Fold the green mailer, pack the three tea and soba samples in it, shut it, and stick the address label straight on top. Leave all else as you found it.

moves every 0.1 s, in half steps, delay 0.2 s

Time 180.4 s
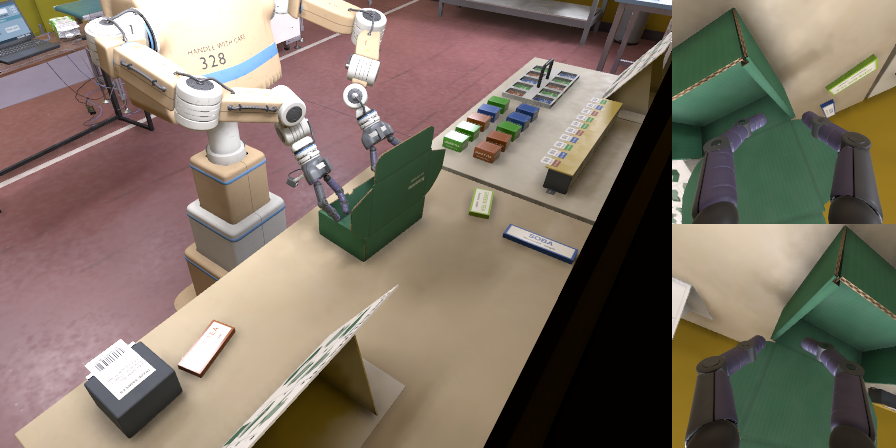C540 R502679477550574455537529588042t500470646i500529647e427606477 L542680522550574455584472547041t500529646i500471646e522608605

hold
R495486494506498499500 L493470533503508506500t500512500i500487500
R491474487512494501500 L488444565505514514500t500518500i500482500
R488470481514492501500 L494444587505516514500
R486474479512494501500 L501460596507514511500
R484478477508494501500 L510474604507512509500t500502500
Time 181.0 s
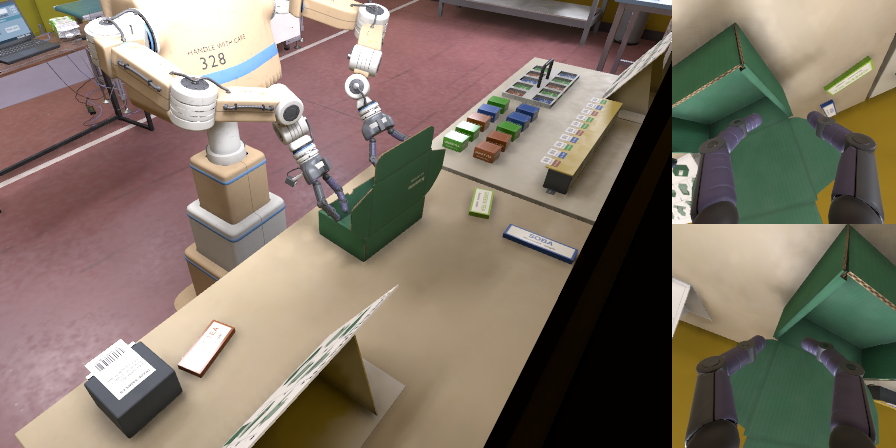C540 R501677475550577461534524591042t500470646i500529647e423603471 L541673530543578454588476541067t500543646i500459647e527603617

R482480476506494501500 L516484607507510507500
R480482476 L522490608507508505500
R478486478504496500500 L522494608506506503500e490482605
R478488476 L524496606506506503500e481484598
R476490476502496500500 L526494606506504503500e475484595
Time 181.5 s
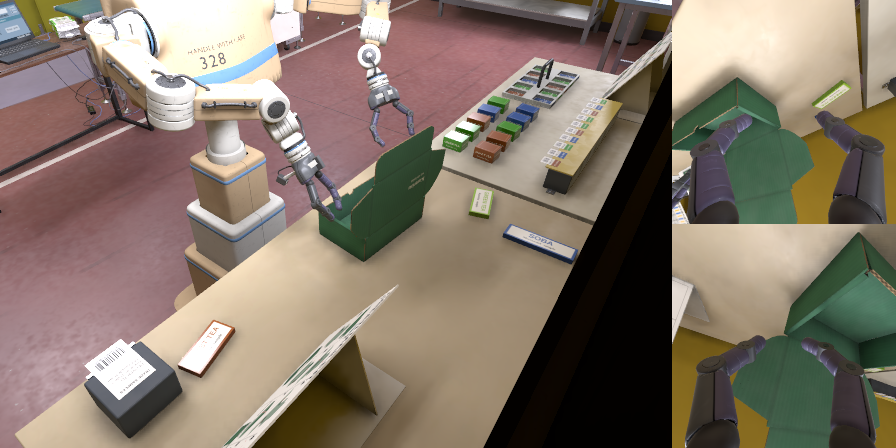C540 R498672470551579467530519593042t500470646i500529647e417600465 L544668555534582454593479532077t500547646i500454646e528599640

R476490476502496498500 L528490604506504503500
R474492476502496498500 L528488604509504505500
R474492478504496498500 L528482600509504505500
R472494479504496500500 L528478604509504507500
R470494479506496499500 L526480602511506511500
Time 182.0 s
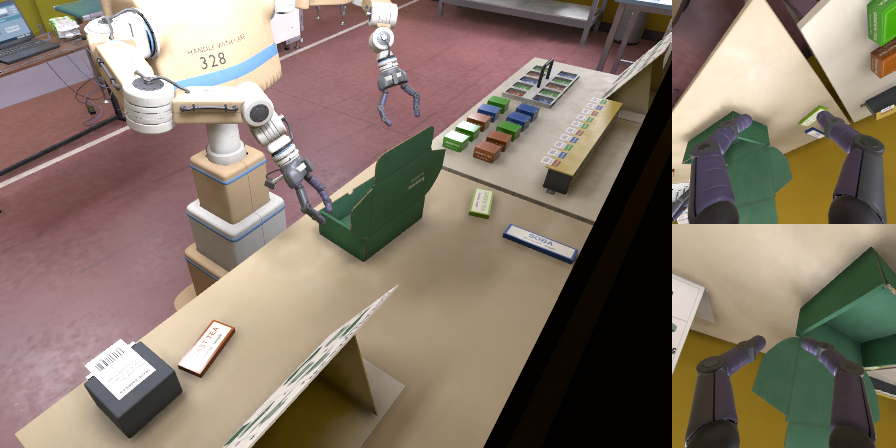C540 R492670463553579471527517595042t500470646i500529647e406598458 L552667586529586458595481526077t500547646i500454646e519594669

R470494481506494499500 L524484602513508513500
R470494481508494499500 L522492600511512513500
R472494485508494499500 L515500595509514515500
R481496490506496499500 L508500560507508509500
L502498522504502504500
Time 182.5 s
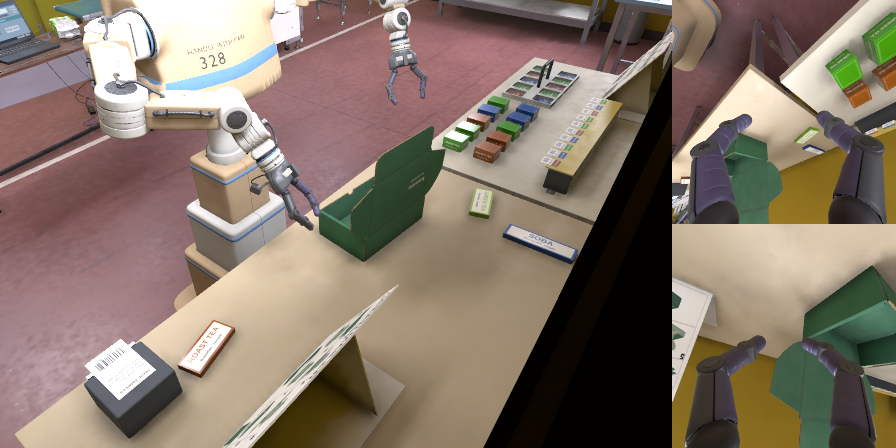C540 R485669459555581477523512597042t500470646i500529647e398598453 L559664611518591464598488518077t500547646i500454646e513591678

hold
hold
L496496498
hold
B502500499
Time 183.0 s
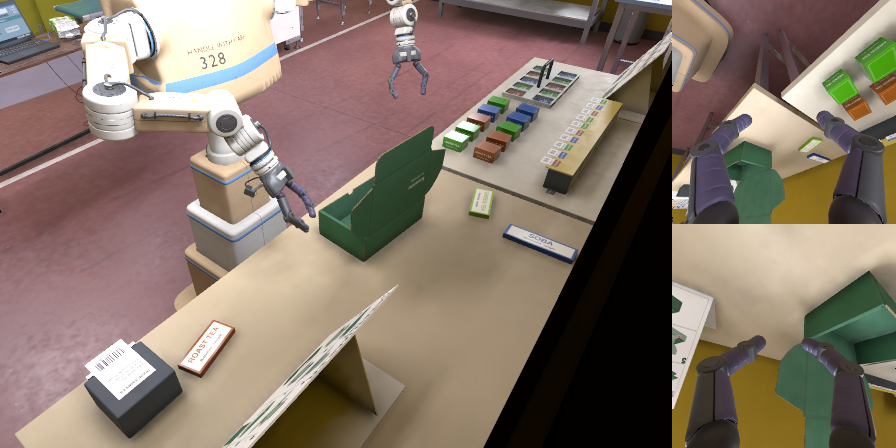C540 R483669457555581480521509597042t500470646i500529647e394598452 L560664618512593466599492514077t500547646i500454646e512591678

B506500495
B512500489
B519500484
B526500479
B532500473
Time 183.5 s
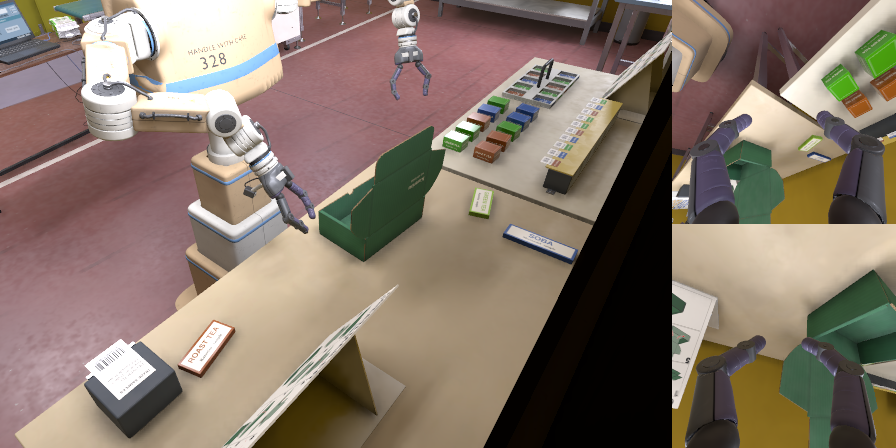C540 R483669454555581479523509597042t500470646i500529647e395598450 L563664613512593466599492512077t500547646i500454646e519591672

B536500470
B540500467
B542500464
B544500463
B545500462
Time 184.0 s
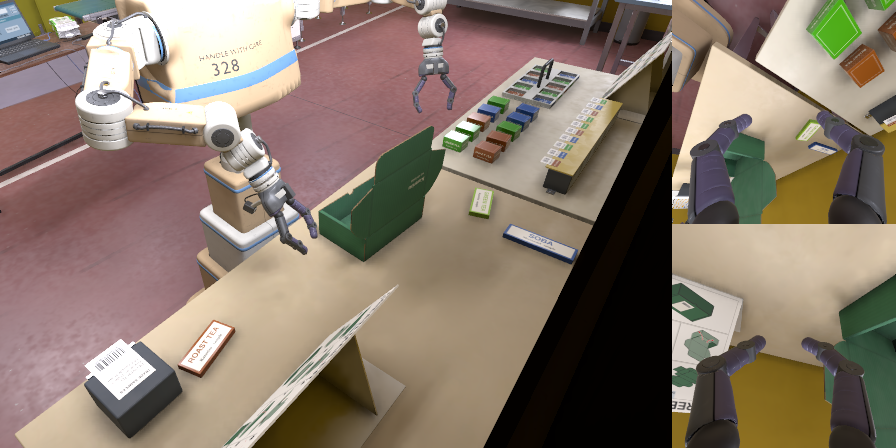C540 R484669435552581473533509594042t500470646i500529647e395598440 L581664584508593465600492501077t500547646i500454646e544591647

B544500463
B542500465
B539500468
B536500470
B531500474
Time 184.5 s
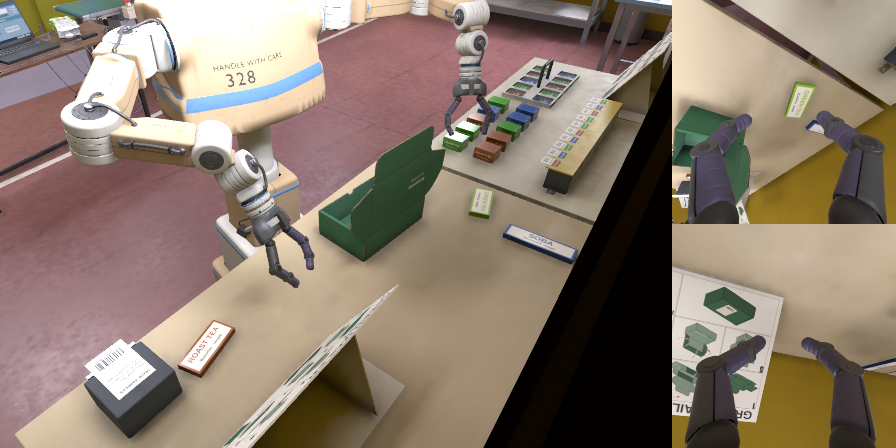C540 R481669411548581467546509588042t500470646i500529647e394598428 L597664546503593464599492488077t500547646i500454646e569591614

B525500479
B518500485
B512500490
hold
hold
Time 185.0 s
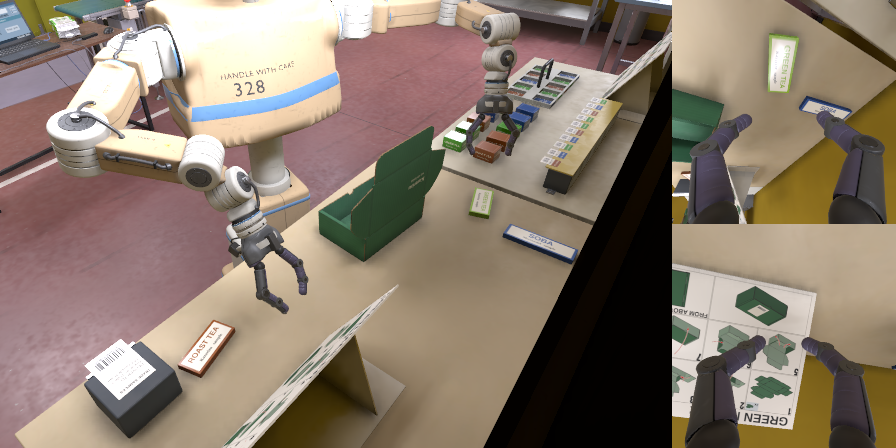C540 R478669397545581463553509585042t500470646i500529647e392598422 L605664523501593464598492480077t500547646i500454646e580591596

hold
L511522531502508504500
L524550560505518510500
L531562575505520510500
L527556574503518508500
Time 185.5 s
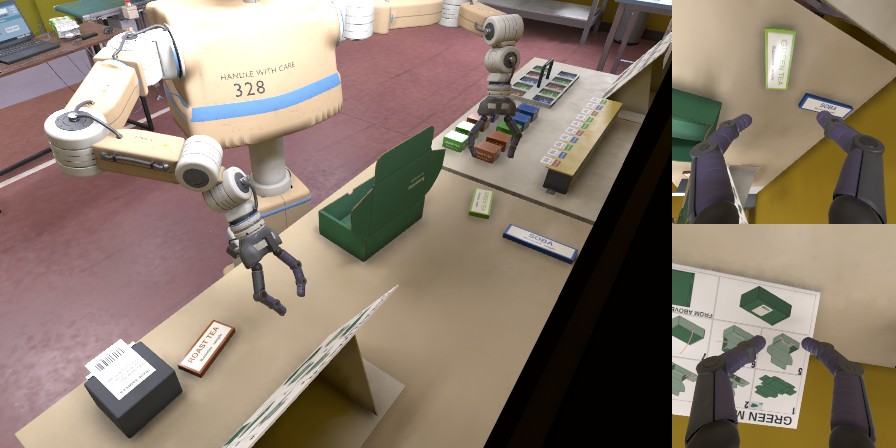C540 R478669397545581463553509584042t500470646i500529647e393598422 L607668527497594465597494476077t500547646i500454646e580592596

L515534549502512504500
hold
L496496502
hold
L496502496
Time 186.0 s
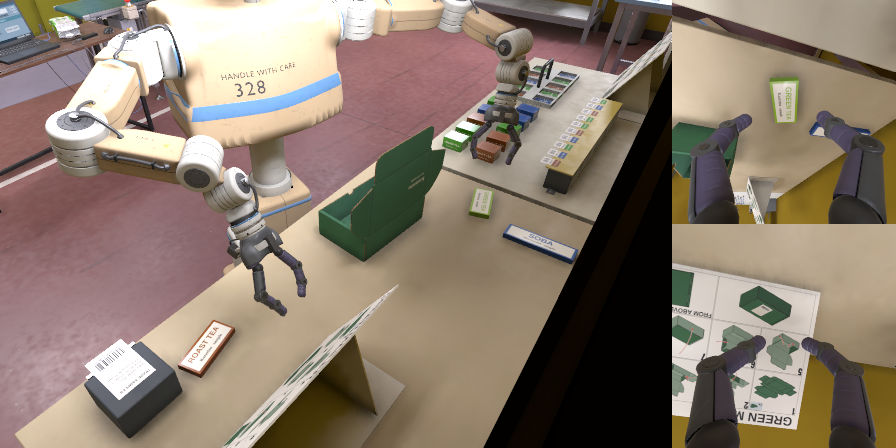C540 R478669397545581463553509584042t500470646i500529647e393598422 L611678539488594468594500465077t500547646i500454646e580594595

L487528473
L477554450
L472566438500502500500
L472566440
L478560456
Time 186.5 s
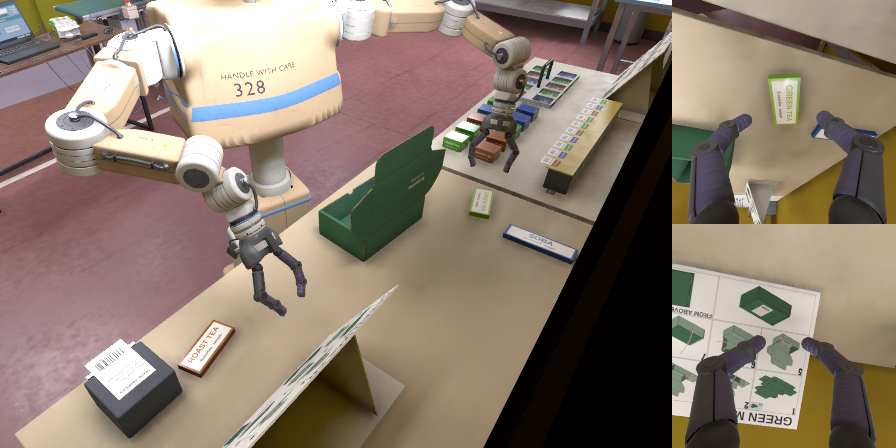C540 R478669397545581463553509584042t500470646i500529647e393598422 L609686532488594469594500465077t500547646i500454646e582597588

L483554473
L491548489
L496542496
L498524500
hold
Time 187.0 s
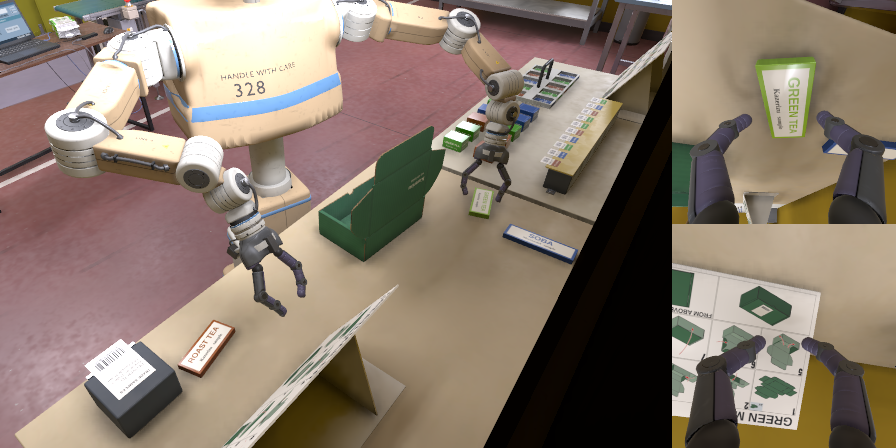C540 R478669397545581463553509584042t500470646i500529647e393598422 L605702523487594469593500464077t500547646i500454646e583605580

hold
hold
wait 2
L496496498
hold
hold
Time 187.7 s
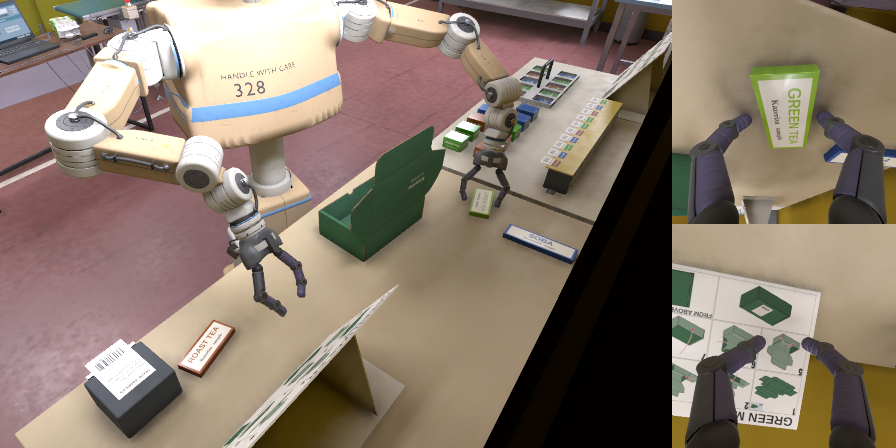C540 R478669397545581463553509584042t500470646i500529647e393598422 L605704523488594468593500464077t500547646i500453646e583606580

L498496500
hold
Lt500494500i500506500
Lt500488500i500513500
Lt500488500
Lt500488500i500512500
Lt500489500i500512500
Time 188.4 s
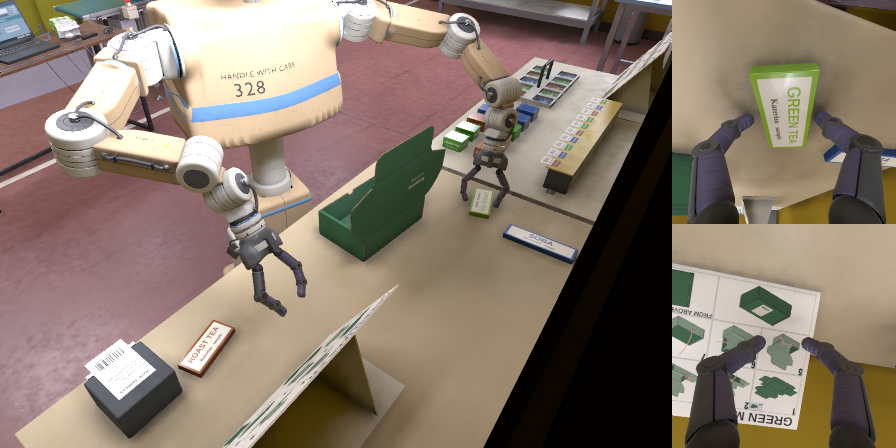C540 R478669397545581463553509584042t500470646i500529647e393598422 L605704523488594468593500464066t500541646i500459646e583606579

Lt500498500i500504500
Lt500494498i500513497
Lt500487496i500522494
Lt500484496i500524494
Lt500483496i500524494
hold
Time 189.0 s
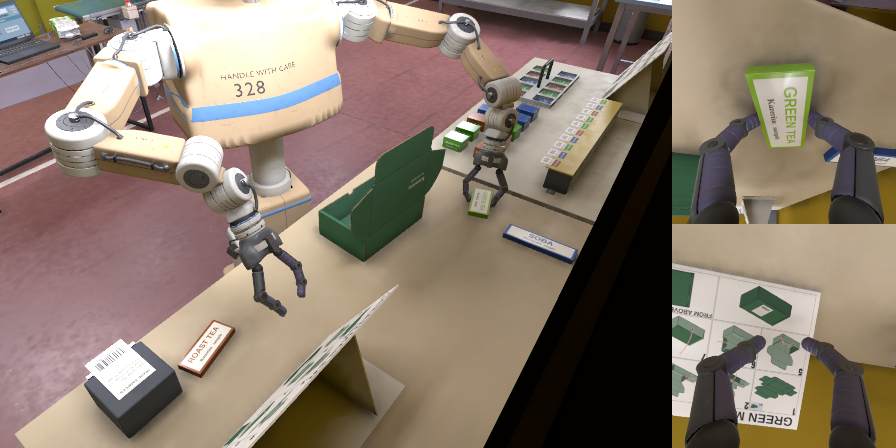C540 R478669397545581463553509584042t500470646i500529647e393598422 L605704523488594468593500464050t500533646i500467646e583606579

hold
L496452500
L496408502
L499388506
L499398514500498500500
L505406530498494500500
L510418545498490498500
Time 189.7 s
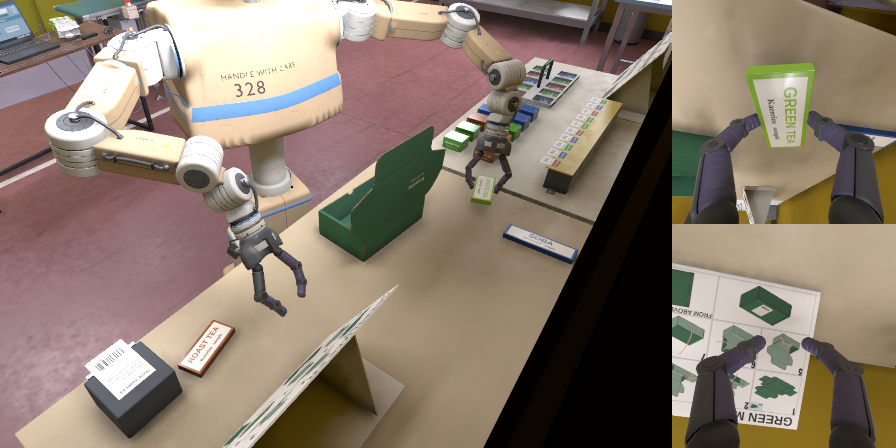C540 R478669397545581463553509584042t500470646i500529647e393598422 L605687523489594468594499465050t500533646i500467646e582597587

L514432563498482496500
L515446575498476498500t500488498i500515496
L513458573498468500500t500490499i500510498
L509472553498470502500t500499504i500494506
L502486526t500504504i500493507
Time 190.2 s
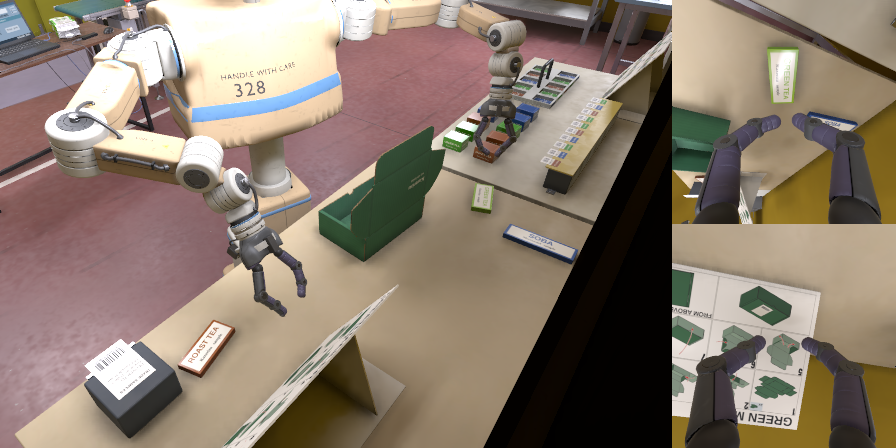C540 R478669397545581463553509584042t500470646i500529647e393598422 L610669538496594465598496480005t500514642i500492640e576591604

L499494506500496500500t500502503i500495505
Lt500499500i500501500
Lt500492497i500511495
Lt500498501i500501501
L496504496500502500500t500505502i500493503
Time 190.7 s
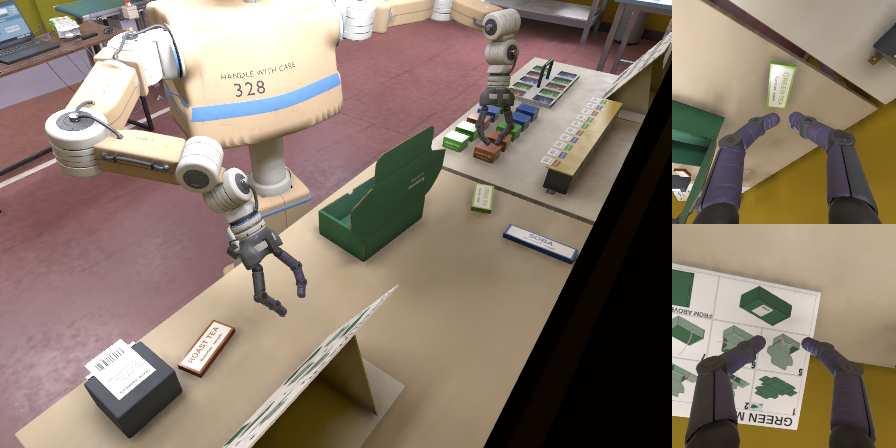C540 R478669397545581463553509584042t500470646i500529647e393598422 L611667543500593464599497491009t500513646i500488646e574590607

L495516490500504500500t500521503i500477504
L495524486500506500500t500527501i500469501
L495524486500506500500t500527499i500472499
L495522486502506500500
L492522485502506500500
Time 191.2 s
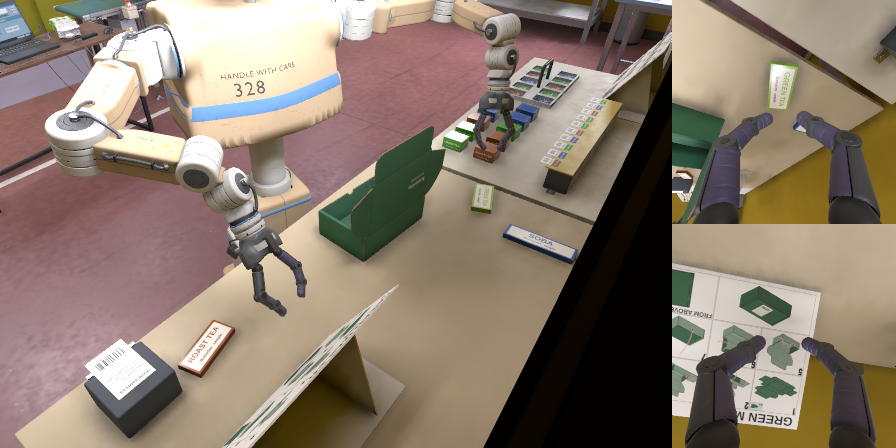C540 R478669397545581463553509584042t500470646i500529647e393598422 L610670541498593464599497488038t500528647i500474648e576591605

L493524487500504500500
L495524486500506500500
L495522486500506500500
L495524486500506500500
L495524486500506500500
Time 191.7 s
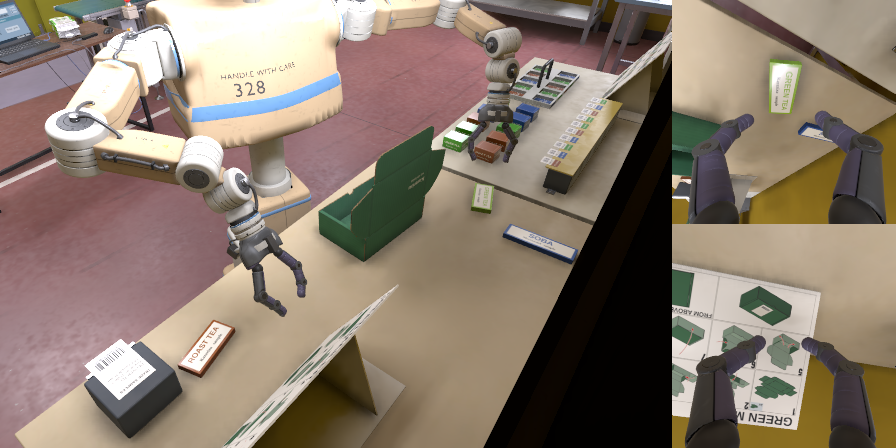C540 R478669397545581463553509584042t500470646i500529647e393598422 L610678537496594465598498482072t500545646i500456646e578593599

L494522484500506500500
L493522487502504500500
L495524486502504500500
L495524486500506500500
L495522486500506500500
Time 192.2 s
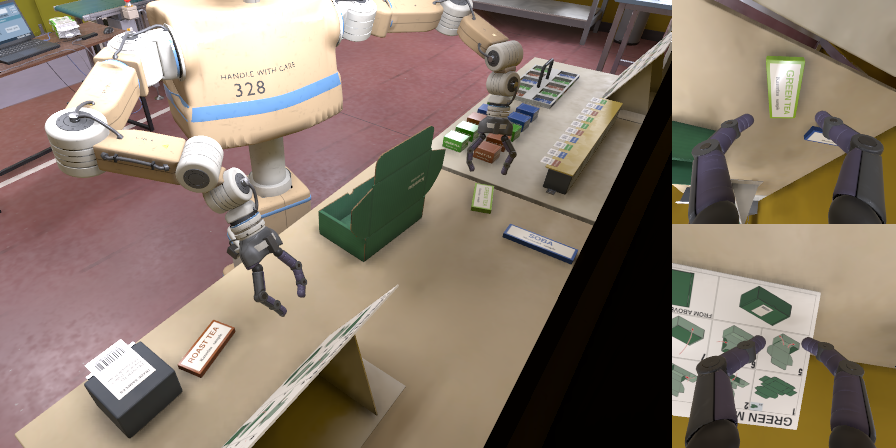C540 R478669397545581463553509584042t500470646i500529647e393598422 L609686533493594466597499477072t500545646i500456646e581596594

L495522486500506500500
L495524486500506500500
L493524489500506500500
L493524489500504500500
L495528492
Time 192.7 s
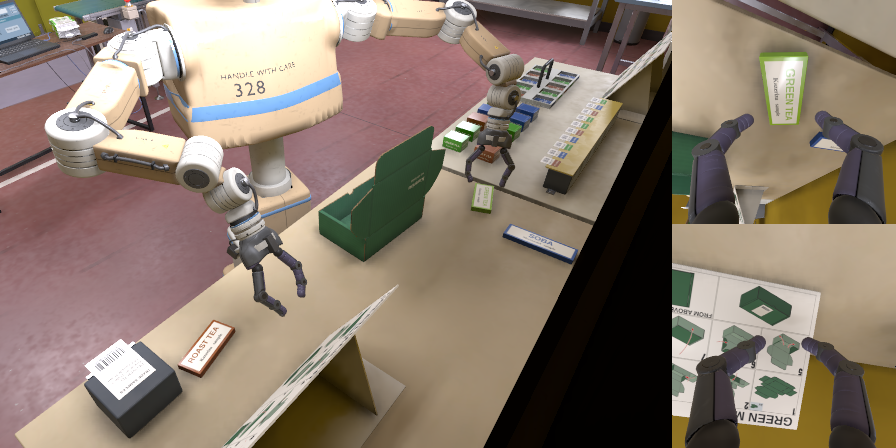C540 R478669397545581463553509584042t500470646i500529647e393598422 L608693529490594467596500471072t500545646i500456646e582600588

L498530496
L498532500
L496534500
L496524502
hold
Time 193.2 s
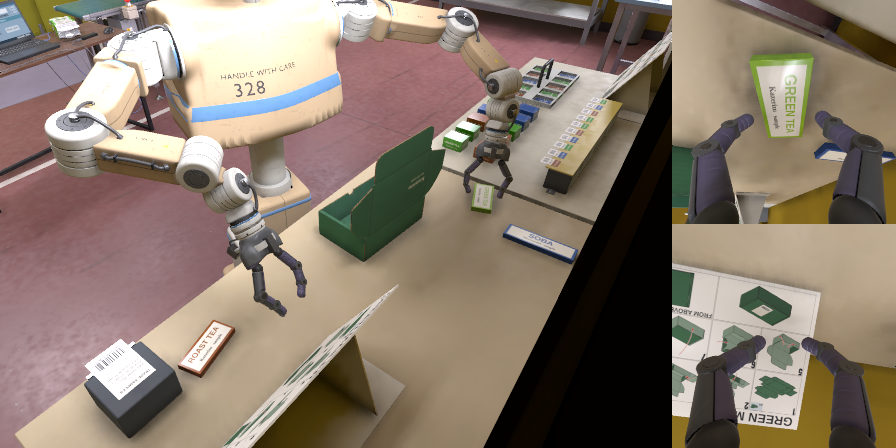C540 R478669397545581463553509584042t500470646i500529647e393598422 L608701528489594467595500470073t500545646i500456646e582604584

hold
Lt500491500i500509500
Lt500488500i500512500
Lt500488500i500512500
Lt500488500i500512500
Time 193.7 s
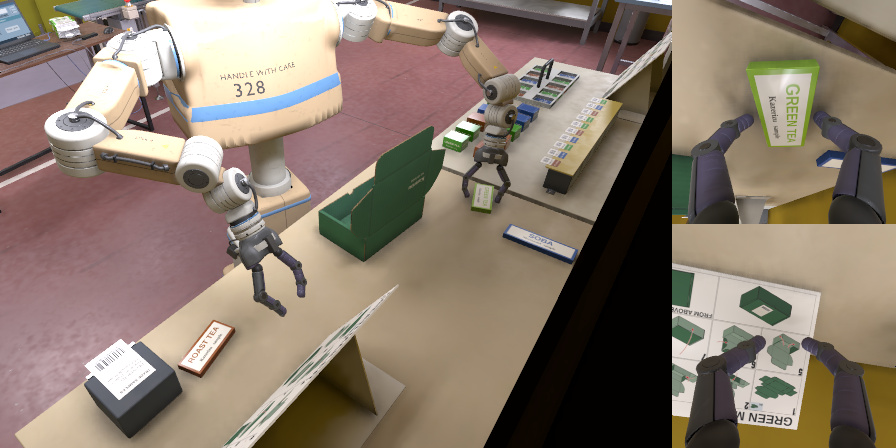C540 R478669397545581463553509584042t500470646i500529647e393598422 L607704528489594467595500470067t500541646i500457646e582605583

Lt500488500i500507501
Lt500496499i500508499
Lt500491497i500519496
Lt500484495i500529492
Lt500483495i500527493
Lt500481495i500528493
hold
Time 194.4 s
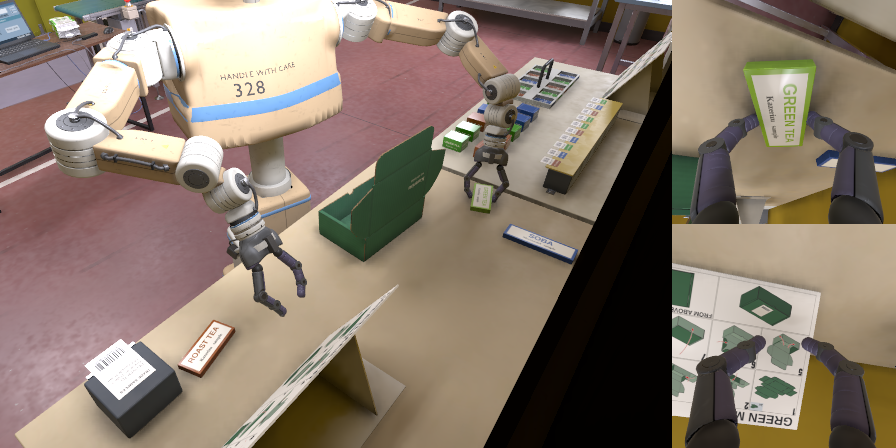C540 R478669397545581463553509584042t500470646i500529647e393598422 L608704528490594467595500470050t500532646i500466646e582605583

hold
L498456500
L498412502
L497392506
L495398515
L497410530496496500500
